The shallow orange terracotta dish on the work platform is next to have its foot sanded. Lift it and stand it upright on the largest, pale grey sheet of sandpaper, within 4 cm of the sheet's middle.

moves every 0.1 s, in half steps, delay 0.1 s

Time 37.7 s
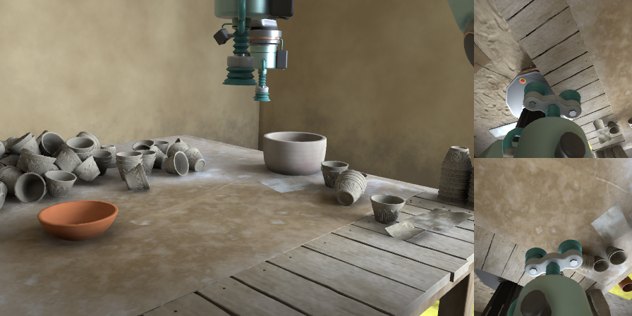C513 R516523482501600500501500600040e558416440 L502508360500600500500500600040e546421305

hold
R500504500 L500504500
R500518500e500518500 L500518500e500518500
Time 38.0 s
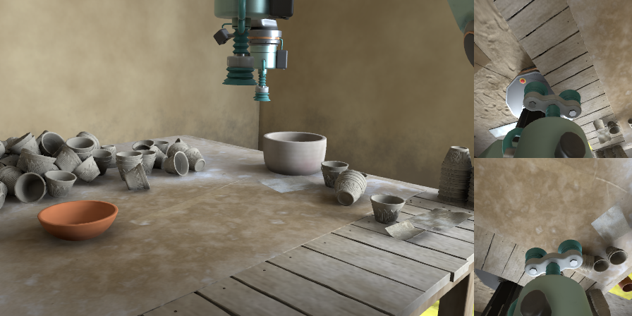C513 R516523482501600500501500600040e558416440 L502508360500600500500500600040e546421305

R500534500e501536499 L500534500e500536500
R500548500e500546500 L500548500e500546500
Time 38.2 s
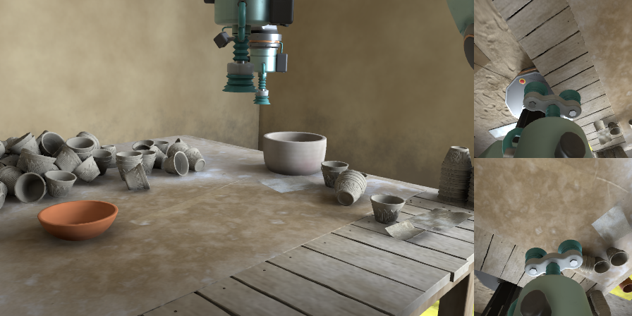C513 R516526482501600500501500600040e558417441 L502511360500600500500500600040e546422305

R500554500e494548503 L500554500e496548501
R501550499e497546503 L500550500e497546500
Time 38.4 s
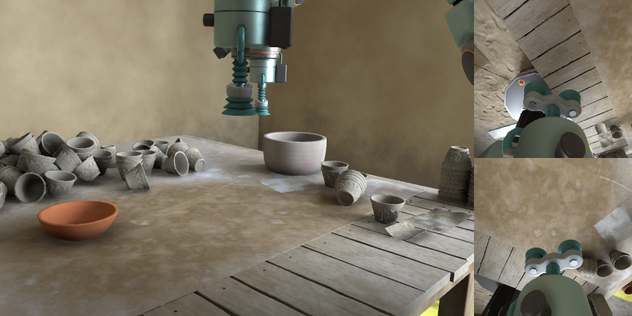C513 R516531482501600500501500600040e558423441 L502516360500600500500500600040e546427305

R500544500e500542500 L500544500e500544500
R500540500e500542500 L501540499e501542499
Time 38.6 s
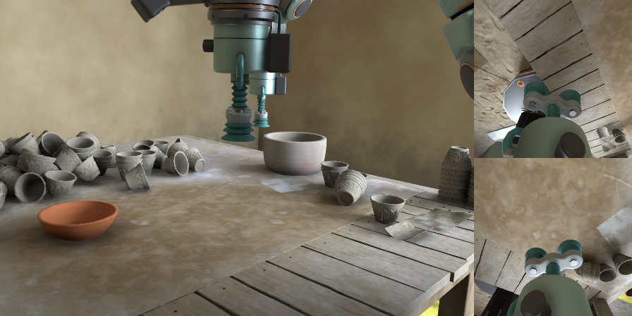C513 R516537482501600500501500600040e557428441 L502522360501600500500500600040e545432305

R500536500e503540497 L501536499e503540500
R500524500e507532496 L500524500e507532499
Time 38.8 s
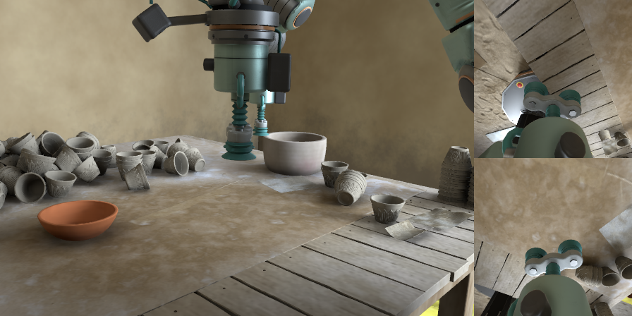C513 R516541482501600500501500600040e557432441 L502526360500600500500500600040e545437305

hold
R501498499
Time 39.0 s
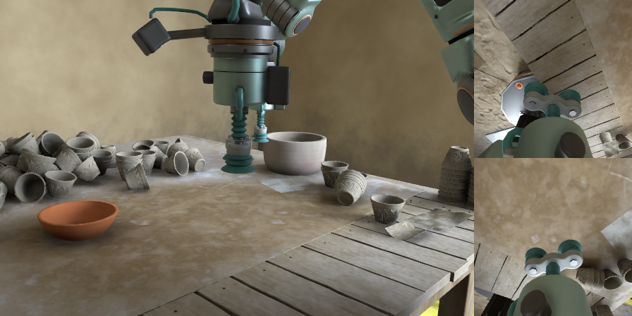C513 R516543482501600499501500600040e558436441 L502528360500600500500500600040e546441305

hold
hold
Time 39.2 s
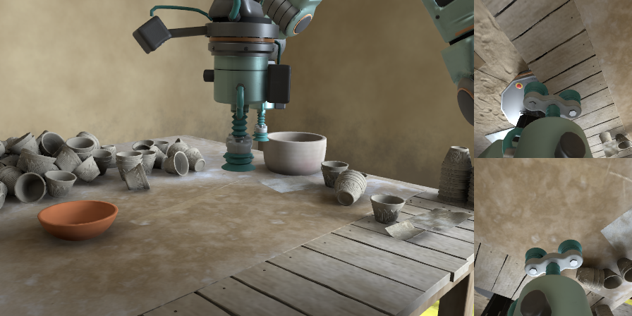C513 R516542482501600500501500600040e558436440 L502528360500600500500500600040e546441305

hold
R466504485
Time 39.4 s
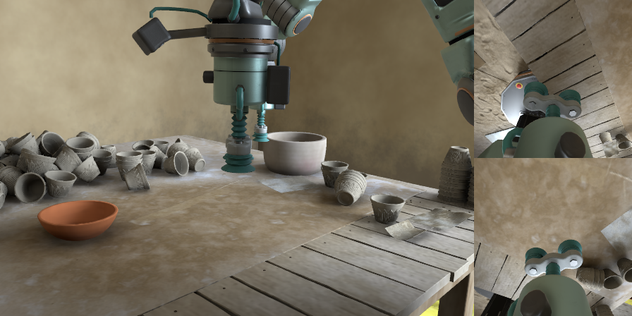C513 R516543482501600500501500600040e558436440 L502528360500600500500500600040e546441305

R431510469
R409514460
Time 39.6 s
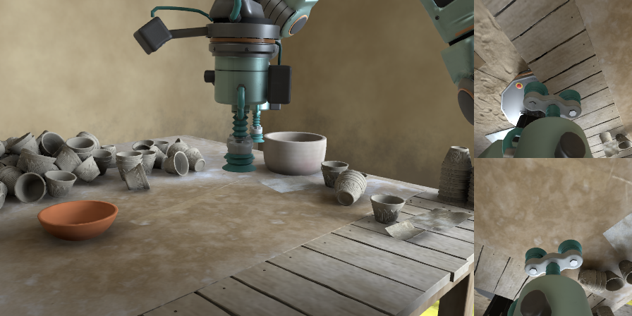C513 R511543480501600500501500600040e557437440 L502528360500600500500500600040e546441305

R402514456
R396512453
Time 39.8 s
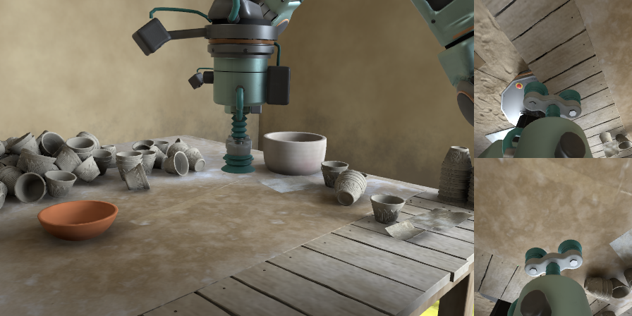C513 R501545475501600500501500600040e552440439 L502528360500600500500500600040e546441305

R396514453
R396514453500500503500
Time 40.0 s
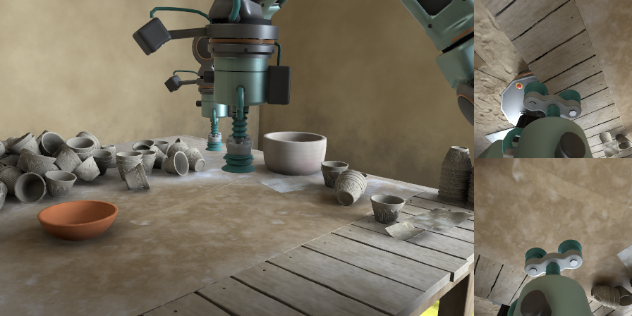C513 R490546470502600500501500600040e546443438 L502528360500600500500500600040e546441305

R397516455
R397516455
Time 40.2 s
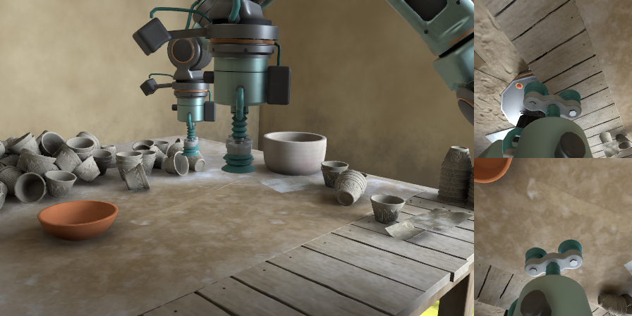C513 R479548465501600500501500600040e540448437 L502528360500600500500500600040e546441305

R397518455
R399522456
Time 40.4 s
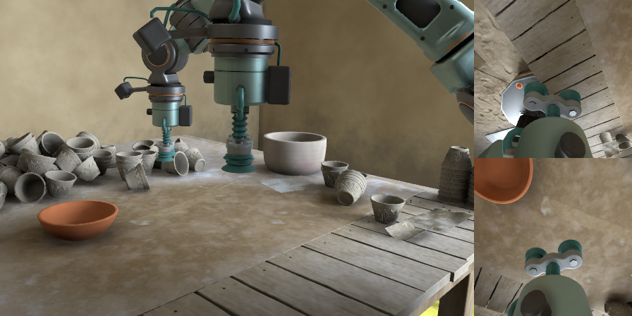C513 R468550460501600500501500600040e534454436 L502528360500600500500500600040e546441305

R399524456
R399530456
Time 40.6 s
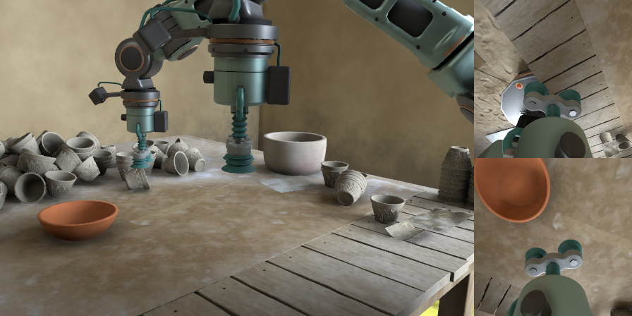C513 R457552455501600500501500600040e528461436 L502528360500600500500500600040e546441305

R402534459
R413536465500500503500
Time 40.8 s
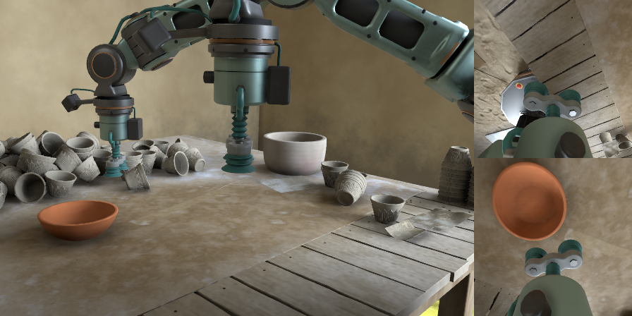C513 R447556451501600500501500600040e522471434 L502528360500600500500500600040e546441305

R430532471
R461520482
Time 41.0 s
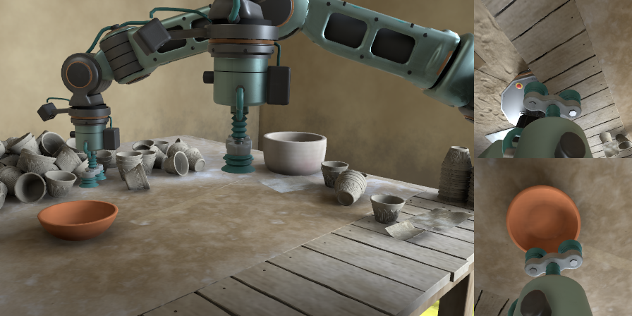C513 R438560447501600500501500600040e517483434 L502528360500600500500500600040e546441305

hold
hold
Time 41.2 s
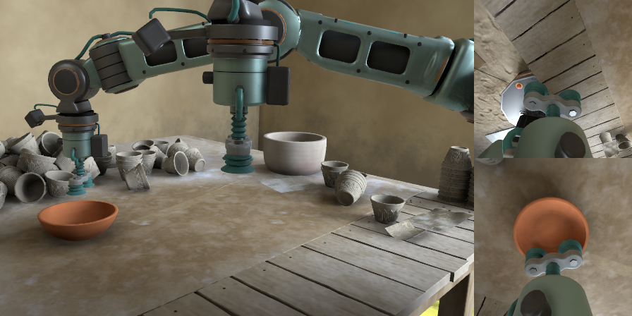C513 R434561445501600500501500600040e514491433 L502528360500600500500500600040e546441305

hold
R497518500500500500460
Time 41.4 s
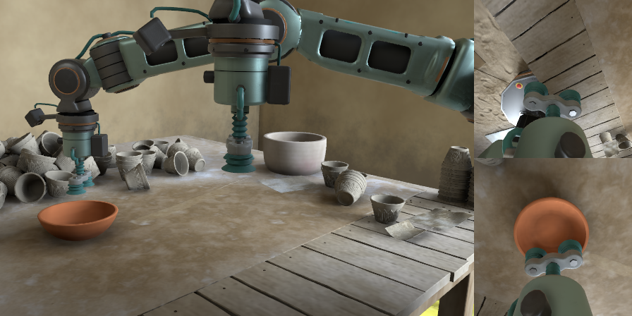C513 R435561445500600500501500600040e514491433 L502528360500600500500500600040e546441305

R494540500
R496560499
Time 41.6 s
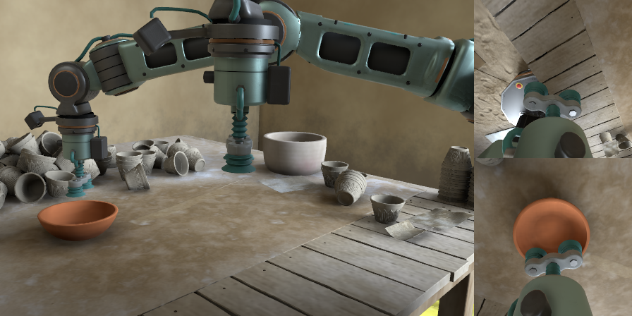C513 R434564445500600500501500600040e514492433 L502528360500600500500500600040e546441305

R496566499
R497562500
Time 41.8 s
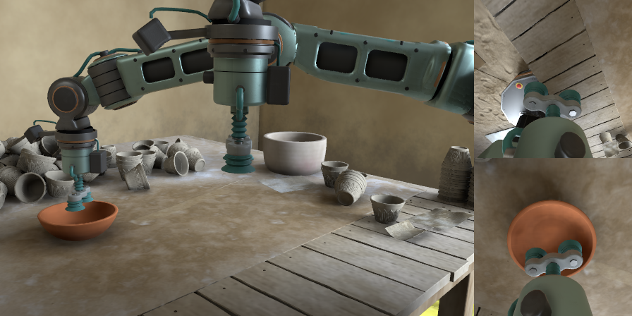C513 R434570445501600500501500600000e513497433 L502528360500600500500500600040e546441305

R499550501
R500532500
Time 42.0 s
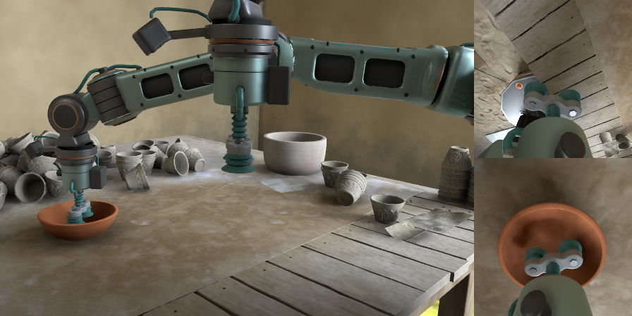C513 R434577445501600500501500600000e512502433 L502528360500600500500500600040e546441305

R501522499
R499516499
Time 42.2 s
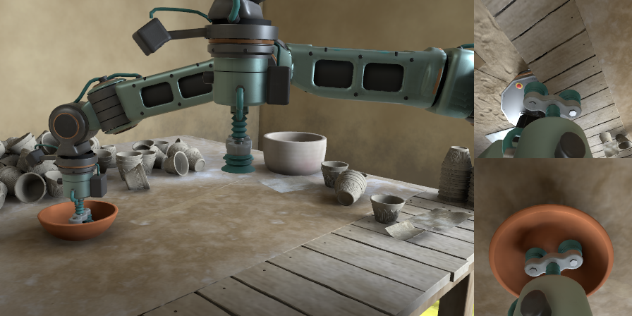C513 R434580445500600500501500600000e512505433 L502528360500600500500500600040e546441305

R500516500
R500512500
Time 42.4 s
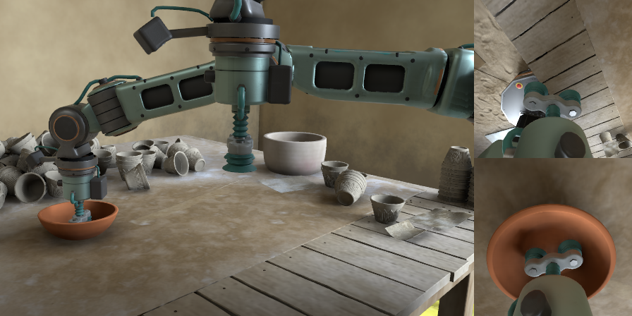C513 R434580445500600501501499600000e512506433 L503528360500600500500500600040e546441305

R500506500
R500492500
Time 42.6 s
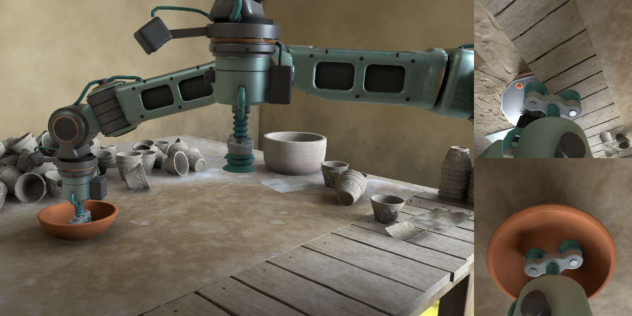C513 R434580445500600502501498600000e512506432 L502528360500600500500500600040e546441305

R500476500
R501458501 L500498500
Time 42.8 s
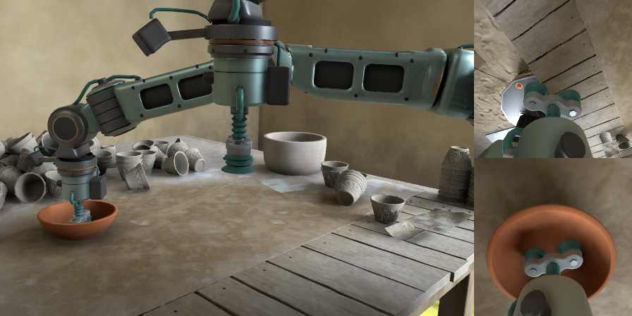C513 R433580445500600501500499600000e512506432 L502528360501600500500500600040e546441305

R503450500
R500466500
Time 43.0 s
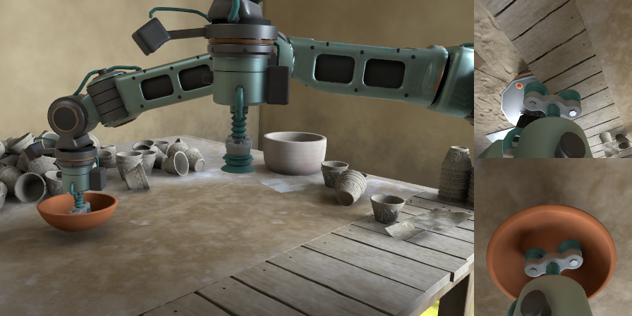C513 R434575445500600501500499600000e512502433 L502528360500600500500500600040e546441305

hold
R500498500
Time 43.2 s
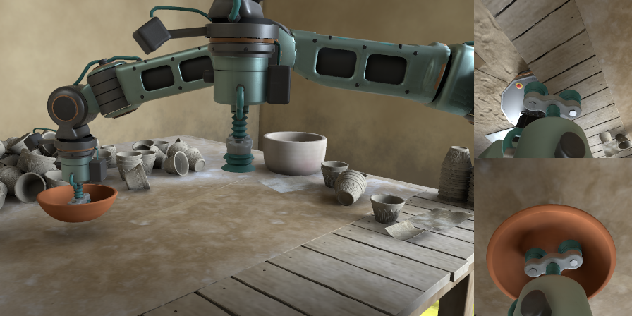C513 R434572445500600501500499600000e513499432 L502528360500600500500500600040e546441305

R500498500496502501500
hold
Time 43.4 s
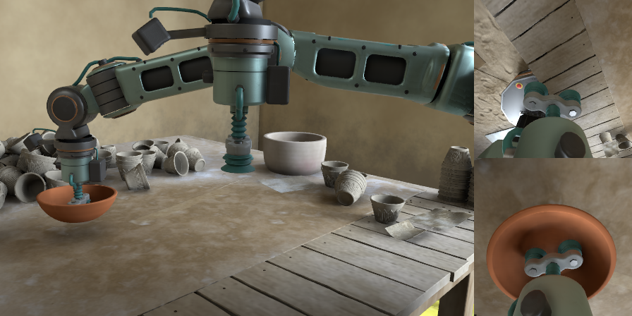C513 R433572445500600501500499600000e513500432 L502528360500600500500500600040e546441305

hold
R527496522
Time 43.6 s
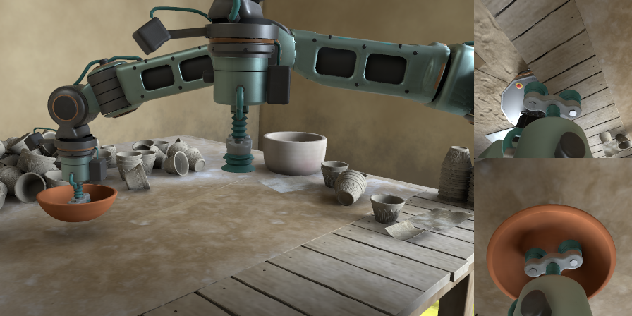C513 R433572445500600500501500600000e513499433 L502528360500600500500500600040e546441305

R556492546
R578486563497500500500
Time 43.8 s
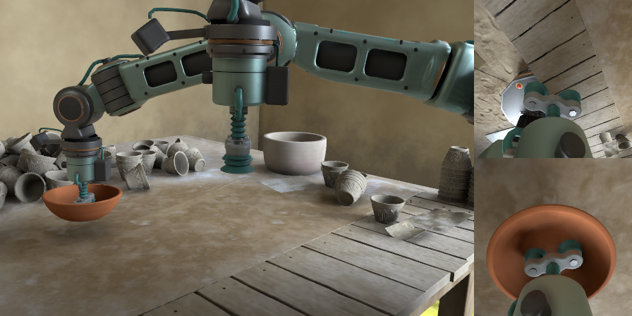C513 R437572448500600500501500600000e513496433 L502528360501600500500500600040e546441305

R584486569
R588488573
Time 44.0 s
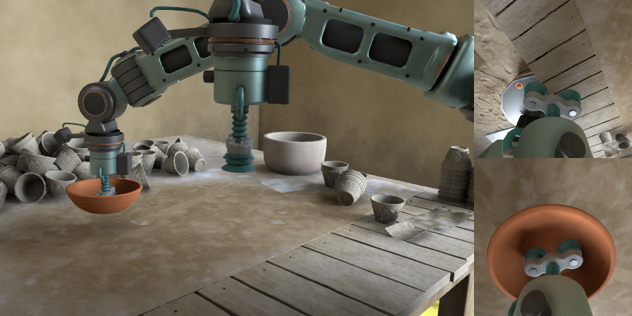C513 R446571455499600500501500600000e517485436 L502528360500600500500500600040e546441305

R591490573
R591492573
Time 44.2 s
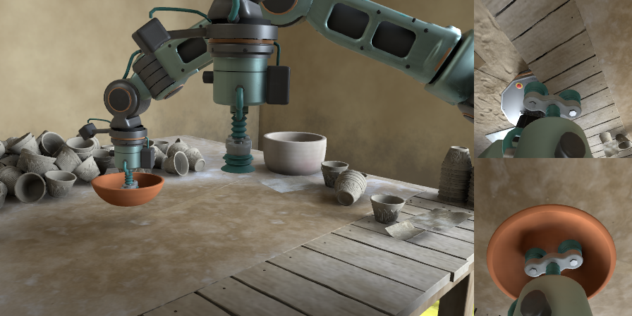C513 R455569463499600500501500600000e520477440 L502528360501600500500500600040e546441305

R588496573
R588498573499500499500
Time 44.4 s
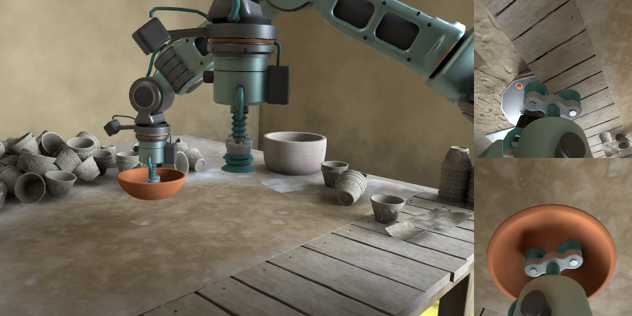C513 R465569471499600500501500600000e525471443 L502528360500600500500500600040e546441305

R588500573
R588498573
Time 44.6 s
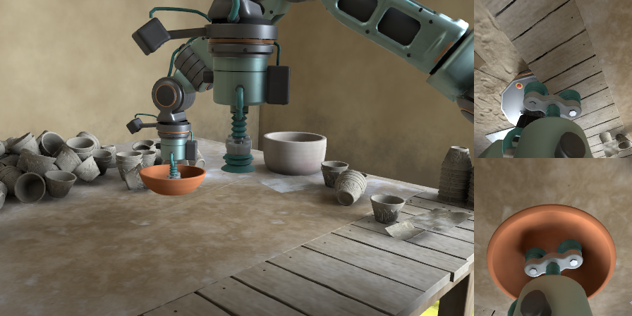C513 R474569479499600500501500600000e528467447 L502528360501600500500500600040e546441305

R589500575
R588500573
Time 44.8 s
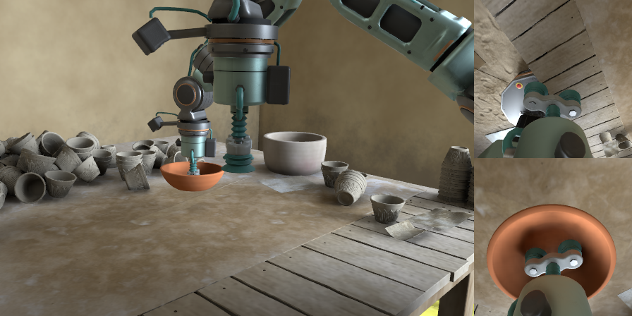C513 R483568487499600500501500600000e532464450 L502528360501600500500500600040e546441305

R588500573499500499500
R589498575
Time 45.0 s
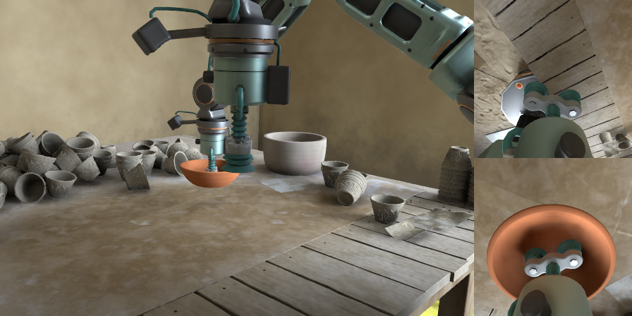C513 R493569495499600500501500600000e535462454 L502528360500600500500500600040e546441305

R589498575
R589500575
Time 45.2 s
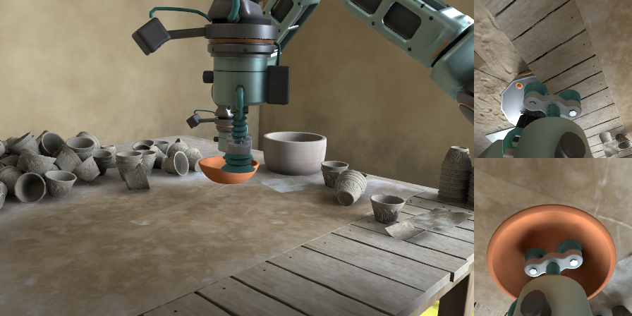C513 R502569503500600500501500600000e539460458 L502528360500600500500500600040e546441305

R589500575
R587500572
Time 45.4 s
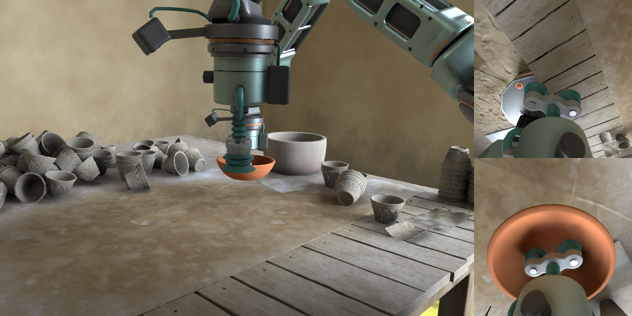C513 R512569511500600500501500600000e543460463 L502528360500600500500500600040e546441305

R588500571
R588508573
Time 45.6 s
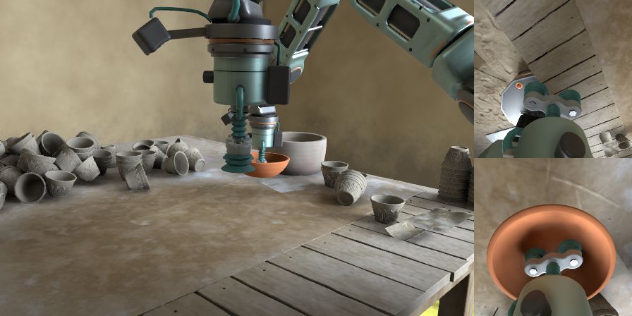C513 R521569518500600500501500600000e547460468 L502528360500600500500500600040e546441305

R582522568
R559544549
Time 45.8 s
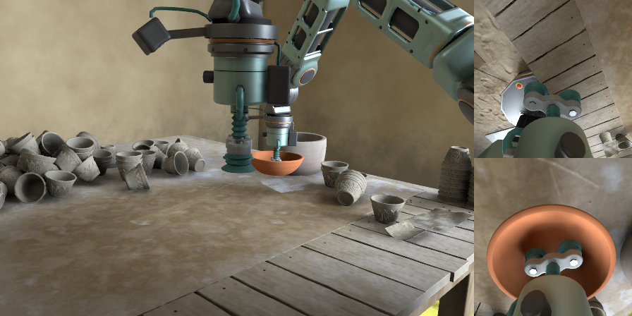C513 R530570526500600500501500600000e550461472 L502528360500600500500500600040e546441305

R532560527
R513550510
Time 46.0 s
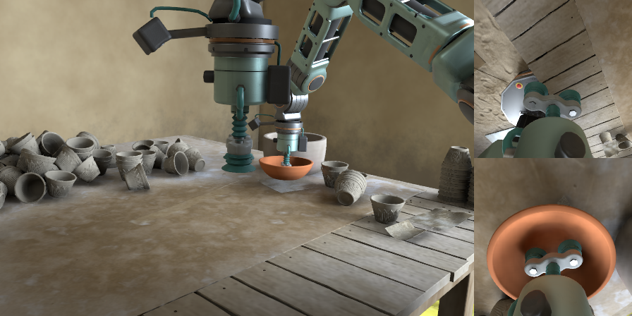C513 R536575531500600500501500600000e553464478 L502528360500600500500500600040e546441305

R503530503
R501514499
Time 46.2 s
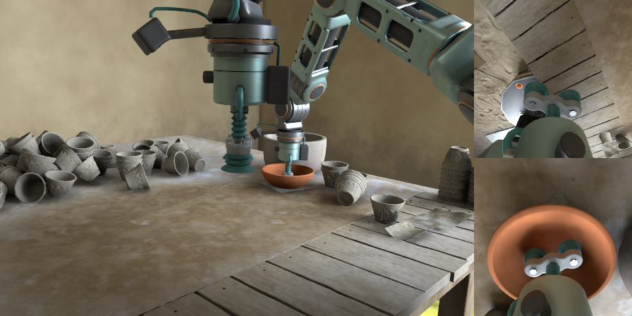C513 R537579531500600501501499600000e552468480 L502528360500600500500500600040e546441305

hold
hold
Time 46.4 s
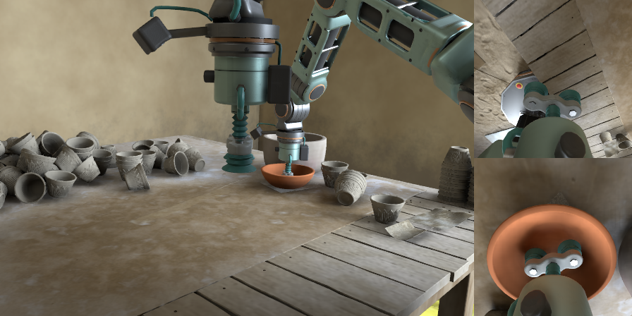C513 R537579532500600500501500600000e552469480 L502528360500600500500500600040e546441305

R501508499499500499530
R500500500
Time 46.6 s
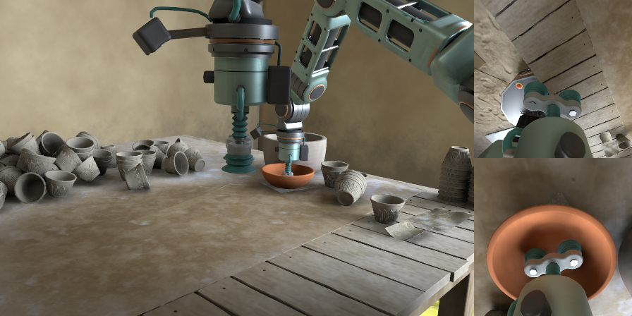C513 R537580531500600501501499600000e552469480 L502528360500600500500500600040e546441305

R500490500
R499478499
